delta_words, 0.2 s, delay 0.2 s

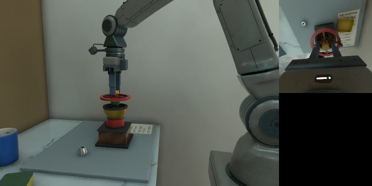R -88 109 682, 0 100 0, 20 0 98, 40. Camera 316, 0 17 99, 100 -1 0

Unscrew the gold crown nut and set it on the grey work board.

R right 0 cw 17
